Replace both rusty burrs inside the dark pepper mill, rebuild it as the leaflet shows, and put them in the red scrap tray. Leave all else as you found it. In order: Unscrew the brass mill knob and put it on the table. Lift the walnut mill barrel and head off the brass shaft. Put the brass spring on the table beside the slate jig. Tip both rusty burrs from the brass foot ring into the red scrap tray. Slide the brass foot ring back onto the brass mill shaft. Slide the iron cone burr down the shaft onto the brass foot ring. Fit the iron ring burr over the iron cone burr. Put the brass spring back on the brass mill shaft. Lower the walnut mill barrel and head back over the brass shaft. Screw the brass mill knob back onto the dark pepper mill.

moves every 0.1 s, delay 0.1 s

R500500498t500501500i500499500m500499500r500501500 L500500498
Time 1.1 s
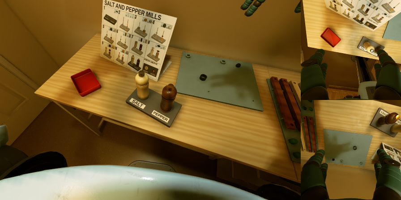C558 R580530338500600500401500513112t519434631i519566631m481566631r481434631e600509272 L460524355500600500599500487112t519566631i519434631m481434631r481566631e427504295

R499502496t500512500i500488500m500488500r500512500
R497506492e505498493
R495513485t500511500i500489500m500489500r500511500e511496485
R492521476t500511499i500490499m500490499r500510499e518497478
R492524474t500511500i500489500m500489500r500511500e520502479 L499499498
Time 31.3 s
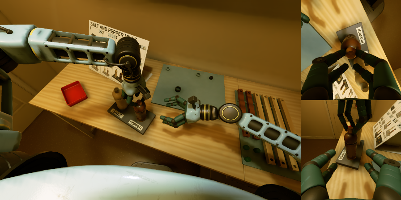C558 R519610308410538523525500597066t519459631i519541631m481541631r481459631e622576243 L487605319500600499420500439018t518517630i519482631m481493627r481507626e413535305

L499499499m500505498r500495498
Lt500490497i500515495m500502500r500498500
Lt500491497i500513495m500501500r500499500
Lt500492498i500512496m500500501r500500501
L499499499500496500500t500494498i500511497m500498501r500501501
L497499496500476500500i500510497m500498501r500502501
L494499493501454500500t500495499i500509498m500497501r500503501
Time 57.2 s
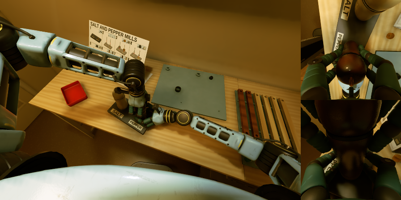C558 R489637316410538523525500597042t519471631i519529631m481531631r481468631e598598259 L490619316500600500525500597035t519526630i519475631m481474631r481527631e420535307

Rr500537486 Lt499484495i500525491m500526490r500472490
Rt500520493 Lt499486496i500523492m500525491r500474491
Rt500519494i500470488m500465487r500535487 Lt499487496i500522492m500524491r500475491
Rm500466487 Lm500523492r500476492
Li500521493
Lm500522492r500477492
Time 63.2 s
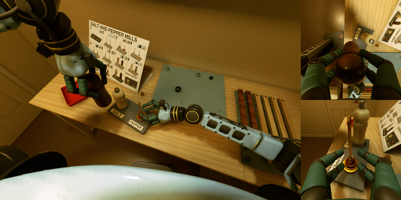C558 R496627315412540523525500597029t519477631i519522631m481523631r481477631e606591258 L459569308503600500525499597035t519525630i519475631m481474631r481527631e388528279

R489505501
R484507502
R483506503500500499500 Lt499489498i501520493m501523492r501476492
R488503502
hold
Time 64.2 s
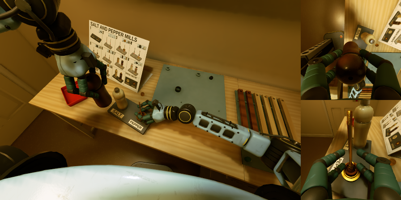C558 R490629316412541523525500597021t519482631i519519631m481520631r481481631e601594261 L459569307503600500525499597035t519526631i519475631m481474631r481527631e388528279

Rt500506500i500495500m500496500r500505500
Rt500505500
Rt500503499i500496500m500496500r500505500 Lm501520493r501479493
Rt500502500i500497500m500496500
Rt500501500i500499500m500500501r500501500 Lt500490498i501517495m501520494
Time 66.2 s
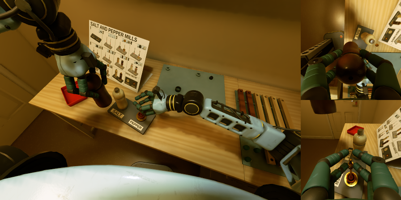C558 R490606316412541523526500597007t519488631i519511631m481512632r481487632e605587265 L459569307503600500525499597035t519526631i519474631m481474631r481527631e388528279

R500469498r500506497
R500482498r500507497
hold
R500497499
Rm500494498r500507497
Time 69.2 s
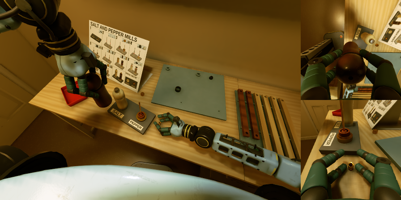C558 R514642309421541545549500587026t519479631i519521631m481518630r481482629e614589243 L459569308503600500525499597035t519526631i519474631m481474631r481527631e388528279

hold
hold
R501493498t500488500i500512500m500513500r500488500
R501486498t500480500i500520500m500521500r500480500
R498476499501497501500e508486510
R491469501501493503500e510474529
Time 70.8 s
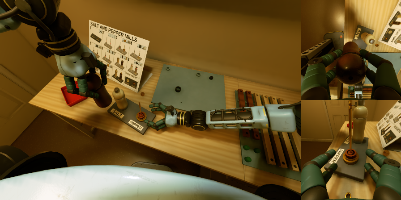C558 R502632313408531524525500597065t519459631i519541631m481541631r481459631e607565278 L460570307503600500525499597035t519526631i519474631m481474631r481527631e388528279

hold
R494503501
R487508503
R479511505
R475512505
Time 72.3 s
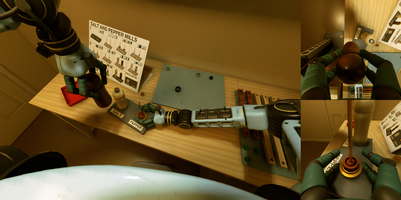C558 R490637316408531524525500597044t519470631i519531631m481533631r481467631e598573282 L459569307503600500525499597035t519526631i519474631m481474631r481527631e388528279

Rt500512496i500480494m500478494r500523494
Rt500519493i500470488m500466488r500534488
Rt500515495i500476490
Rt500505499i500491497m500471491r500529491
Rt500487505i500522508m500494500r500507500
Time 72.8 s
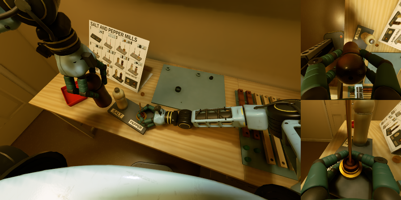C558 R490637316408531524525500597000t519489625i519505623m481531631r481469631e598573282 L459569307503600500525499597035t519526631i519474631m481474631r481527631e388528279

Rt500486506i500527509m500493500r500508500
Rt500489504m500491500r500509500
Ri500508502m500489500r500511500
Ri500499500m500488499r500512499
R500499499m500487498r500513498
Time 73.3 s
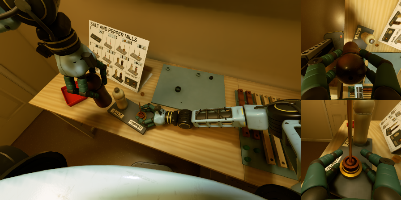C558 R490637316408531524525500597038t519475631i519529632m481532632r481468632e598573282 L459569307503600500525499597035t519526631i519474631m481474631r481527631e388528279

R500495499m500486497r500515497
R500490499m500484497r500516497
R500481499m500483497r500517497
R500473499m500482496r500518496
R500462499m500481496r500519496
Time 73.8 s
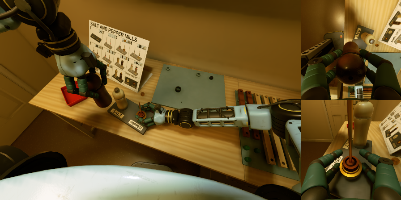C558 R490632316408531524525500597035t519474631i519526631m481531632r481468632e600571281 L459569307503600500525499597035t519526631i519474631m481474631r481527631e388528279

R500453499m500480495r500520495
R500447498m500479495r500521495
R500444498m500478494r500522494
R500444498r500523494
R499444498m500477493r500524493
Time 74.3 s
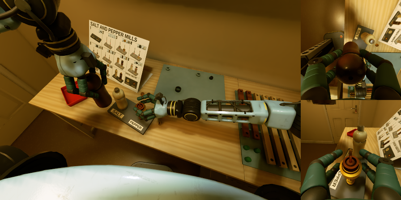C558 R490612316408532524526500597035t519474631i519526631m481531632r481469632e607566278 L459569307503600500525499597035t519526631i519474631m481474631r481527631e388528279

R499445497m500476493r500525493
R499446497m500475492r500526492
R499455497m500474492r500527492
R499466498m500473491r500528491
R499480497m500472491r500529491
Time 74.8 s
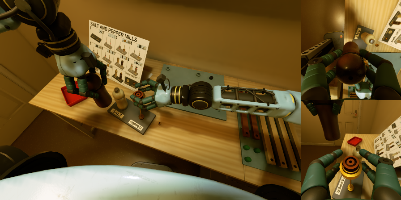C558 R490590316408532524525499597035t519474631i519526631m481531632r481469632e611559276 L459569307503600500525499597035t519526631i519474631m481474631r481527631e388528279

Rm500471491r500530490
R500497498m500470490r500530489
Rm500469489r500531488
Rm500468489r500532488
Rm500467488r500533488
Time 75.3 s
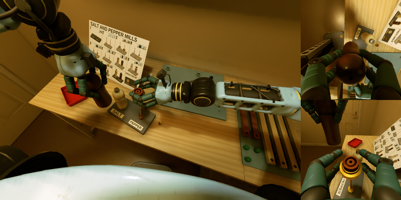C558 R490587316408531524525500597035t519474631i519526631m481531632r481469632e611557276 L459569307503600500525499597035t519526631i519474631m481474631r481527631e388528279

R500498498
R500494498m500466487r500534487
R500489498m500465486r500535486
R500486498m500464486r500536486
R500486498m500463485r500537485
R500490498r500538485
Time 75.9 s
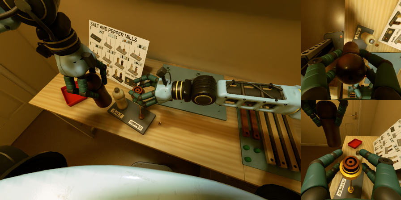C558 R490583316408531524525500597035t519474631i519526631m481531632r481469632e612555276 L459569307503600500525499597035t519526631i519474631m481474631r481527631e388528279

Rm500462484r500538484
Rm500461484r500539484 Lt500491498i500515496r500479493
Rm500460483r500540483
hold
Rm500459483r500541483
Rr500542482 B500504500
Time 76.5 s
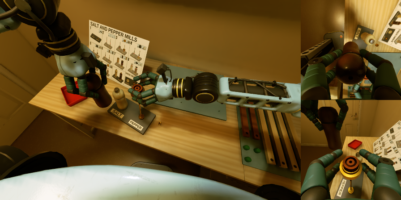C558 R490582316408531524525500597035t519474631i519526631m481531632r481469632e612555276 L459569307503600500525499597035t519526631i519474631m481474631r481527631e388528279

Rm500458482 B501510500
Rr500543482 B502517500
Rm500457482 B503524500
B504532500
B504538500
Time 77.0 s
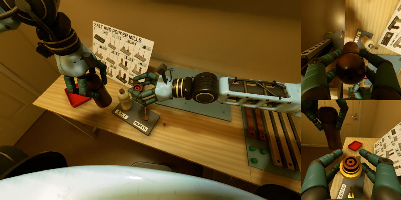C558 R490582316408531524525500597035t519474631i519526631m481531632r481469632e612555276 L459569307503600500525499597035t519526631i519474631m481474631r481527631e389528279

B505543500
B506548500
B506553500
B506557500
B506560500
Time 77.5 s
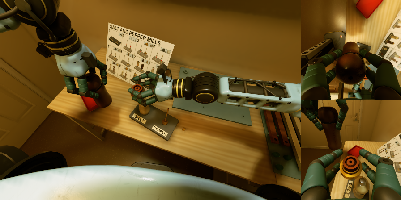C558 R490582316408531524525500597035t519474631i519526631m481531632r481469632e611555276 L459569307503600500525499597035t519526631i519474631m481474631r481527631e388528279

B507562500
B507564500
B507565500
B507564500
B507563500
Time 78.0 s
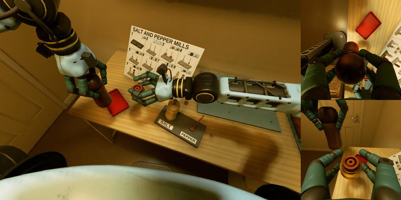C558 R490582316408531524525500597035t519474631i519526631m481531632r481469632e612555276 L460570307503600500525499597035t519526631i519474631m481474631r481527631e388528279

B507561500
B507559500
B507555501
B506551501
B505546500
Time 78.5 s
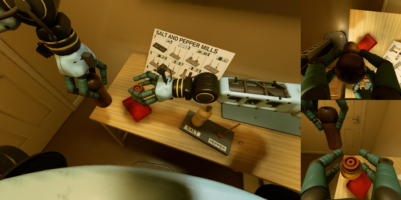C558 R490582316408531524525500597035t519474631i519526631m481531632r481469632e615555275 L460570307503600500525499597035t519526631i519474631m481474631r481527631e392528278

B504541499
B504535500
B503529500
B502522500
B502514500
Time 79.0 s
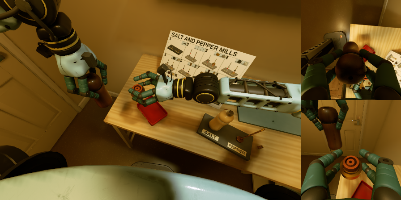C558 R490582316408531524525500597035t519474631i519526631m481531632r481469632e614555275 L460570307503600500525499597035t519526631i519474631m481474631r481527631e390528279

B501507500
hold
hold
hold
hold
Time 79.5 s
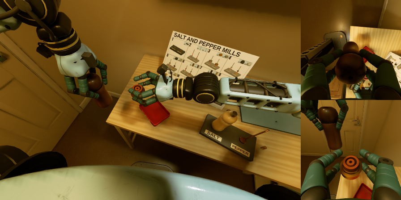C558 R490582316408531524525499597035t519474631i519526631m481531632r481469632e611555276 L459569307503600500525499597035t519526631i519474631m481474631r481527631e388528279

hold
hold
hold
hold
R502503498499504499500
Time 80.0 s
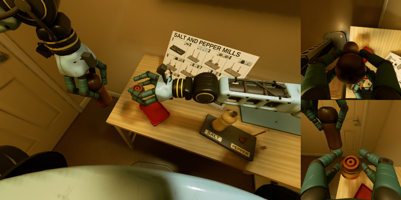C558 R490582316408531524525500597035t519474631i519526631m481531632r481469632e612555276 L459570307503600500525499597035t519526631i519474631m481474631r481527631e388528279

R502507498497509498500
R505514500494517496500
R508519503491524494500
R511522505490529494500
R511523506489532494500e483540496
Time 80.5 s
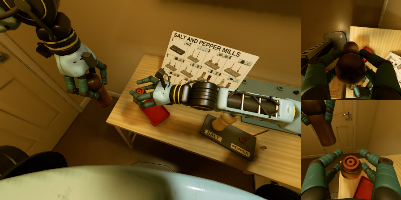C558 R492589317419541542549506587035t519474631i519526631m481531632r481470632e610571272 L459569307503600500525499597035t519526631i519474631m481474631r481527631e388528279

R511523505489532494500
R510523505489532493500
R510523504489532493500
R511524504489532492500
R511524504489532492500e457534503
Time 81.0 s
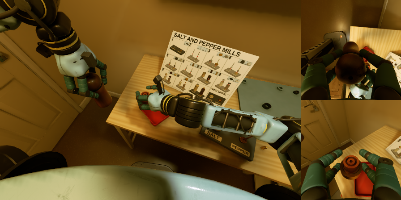C558 R497599320447555564581512557035t519474631i519526631m481531632r481470632e602582273 L459569307503600500525499597035t519526631i519474631m481474631r481527631e388528279

R511525504488532492500e452539496
R511525504488532493500e448540491
R511526503488532492500e447536488
R511525503488531492500m500457481e446532486
R510524503489529492500e447526484
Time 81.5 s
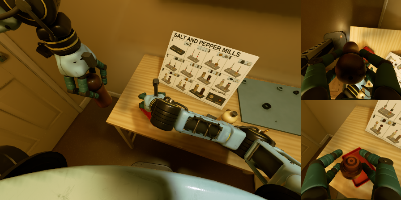C558 R504612324491572568600507506035t519474631i519526631m481531632r481470632e578601270 L460570307503600500525499597035t519526631i519474631m481474631r481527631e388528279

R508520501491524494500e456519484
R506514500493517495500e466513486
R504507499496510497500
hold
R501500498
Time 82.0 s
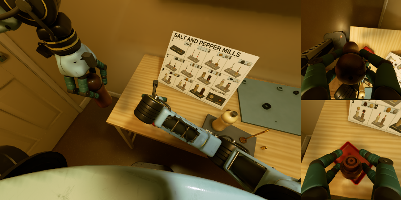C558 R507618325511579561598500482035t519474631i519526631m481531632r481470632e566606265 L460570307503600500525499597035t519526631i519474631m481474631r481527631e389528279

hold
R500499498
R500500498
R500505500496500501500e494504495
R501512501490500502500e488506490
R502521502484500503500
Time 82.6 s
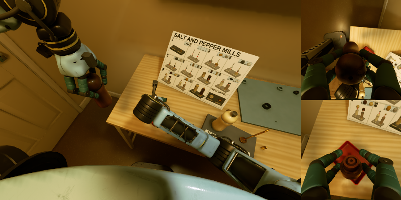C558 R507620325511581557598500481035t519474631i519526631m481531632r481470632e563607263 L460569307503600500525499597035t519526631i519474631m481474631r481527631e388528279

R503526503480500504500
R503527503478500505500
R502524504477500505500
R501520503477500505500
R502517503477500505500
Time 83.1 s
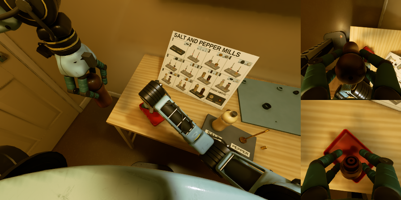C558 R507631326506595530598499481035t519474631i519526631m481531632r481470632e558608263 L460570307503600500525499597035t519526631i519474631m481474631r481527631e388528279

R502515502477500505500e491488518
R502513501477500505500e492486520
R502509502477500505500
R501506502477500505500
R501505501477500505500e492479525
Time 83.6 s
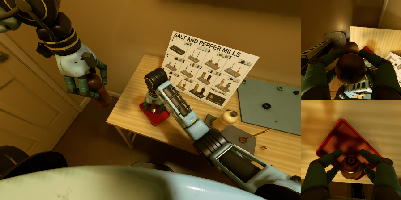C558 R508638327500600495598499481035t519474631i519526631m481531632r481470632e553603269 L460570307503600500525499597035t519526631i519474631m481474631r481527631e388528279

R501504501478500505500e497475527
R502503500481500504500e500475526
R502502500485500504500
R502500500491500502500
hold
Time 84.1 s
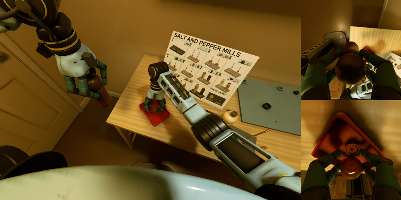C558 R507640327494593465598500481035t519474631i519526631m481531632r481470632e551592280 L460570307503600500525499597035t519526631i519474631m481474631r481527631e388528279

R501498499499500500500
hold
hold
hold
R501491499e506495505
R501480499e511493508
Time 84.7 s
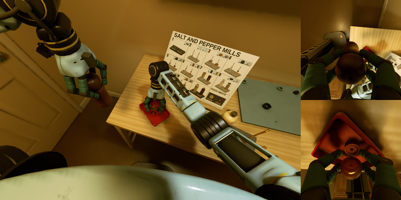C558 R508640327494593464598500482035t519474631i519526631m481531632r481470632e551591281 L460570307503600500525499597035t519526631i519474631m481474631r481527631e389528279

R499460499502499502500e518488513 Lt499491498i501515496m501519494r501480493
R498446499505496504500e526481517
R494447497512491508500e534481516
R491456495518486512500e540484512
R488465493522482515500e539490505
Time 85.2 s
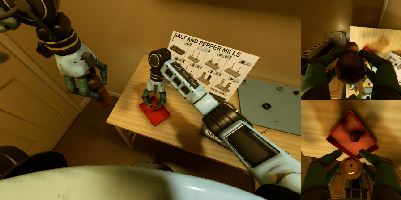C558 R505621327489596476599509491035t519474631i519526631m481531632r481470632e563586286 L460570307503600500525499597036t519526631i519474631m481474631r481527630e389528279

R487469492523480516500e533496499 Li501515496m501519494r501479493
R487471492524480516500e527502495 Li501515496m501519494r501479493
R487472492524480517500e525506491 Li501515496m501519494r501479493
R487473492525481517500 Li501515496m501519494r501479493
R488473492525481517500 Li501515496m501519494r501479493
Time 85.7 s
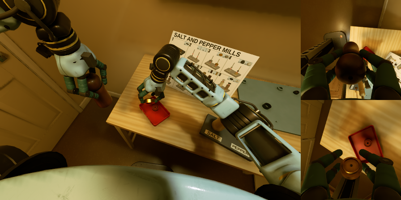C558 R499610325471596503593528524035t519474631i519526631m481531632r481470632e574586285 L460569307503600500525499597036t519526631i519474631m481473631r481527630e388529279

R489473490525481516500 Li501515496m501519494r501479493
R490473490525480516500e519513483 Li501515496m501519494r501479493
R491474490525480516500 Li501515496m501519494r501479493
R491475490525480516500 Li501515496m501519494r501479493
R492476490525481516500 Li501515496m501519494r501479493
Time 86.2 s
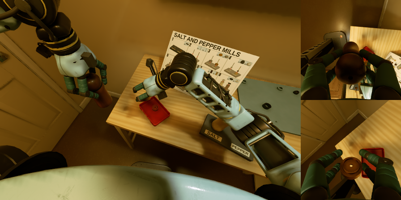C558 R493597322442577526570531564035t519474631i519526631m481531632r481470632e585591277 L459569307503600500525499597036t519526631i519474631m481473631r481527630e388529279

R492476490525481517500 Li501515496m501519494r501479493
R493477489525481517500 Li501515496m501519494r501479493
R493477489525481516500
R494478489525481516500
R494480490524481516500
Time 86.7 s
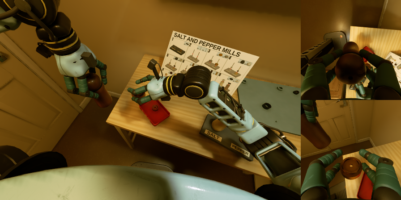C558 R489587319420552530544517588035t519474631i519526631m481531632r481470632e591595270 L459569307503600500525499597036t519526631i519474631m481473631r481527630e388528279

R496484493520485513500
R498488495515489510500
hold
R500497497504497503500
hold
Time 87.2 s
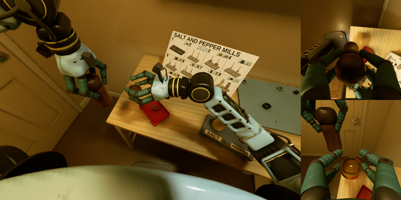C558 R487581316408531524526500597035t519474631i519526631m481531632r481470632e596596264 L459569307503600500525499597036t519526631i519474631m481473631r481527630e388528279

hold
hold
hold
B500496500
B499488500
B497480500
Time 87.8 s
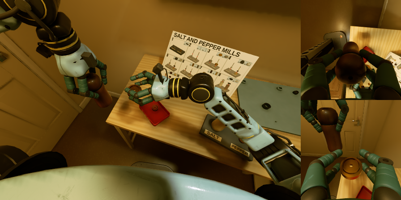C558 R488582316408531524525500597035t519474631i519526631m481531632r481470632e597596264 L460570307504600500525499597036t519526631i519474631m481473631r481527630e390528279

B496472500
B496464500
B496456499
B495450499
B494446500
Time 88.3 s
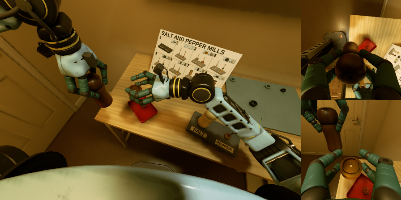C558 R488582316408531524525500597035t519474631i519526631m481531632r481470632e597596264 L460569307503600500525499597036t519526631i519474631m481473631r481527630e389528279

B493441500
B492437499
B492434499
B493432500
B493431500
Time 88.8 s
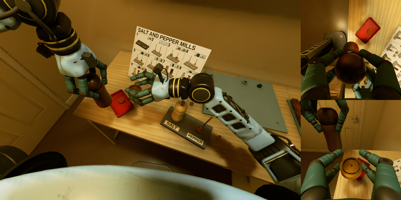C558 R487581316408531524525499597035t519474631i519526631m481531632r481470632e592596265 L460569307503600500525499597036t519526631i519474631m481473631r481527630e385528280

B492432499
R500499499 B492434499
B493436500
B494439500
B494444499
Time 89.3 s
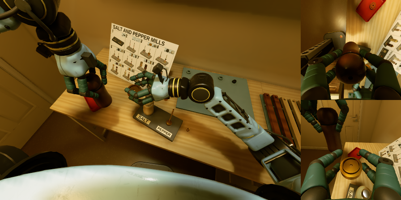C558 R487581316408531524525499597035t519474631i519526631m481531632r481470632e595596264 L459569307503600500525499597036t519526631i519474631m481473631r481527630e388528279

B494450499
B495455500
B496462500
B496470500
B497478500
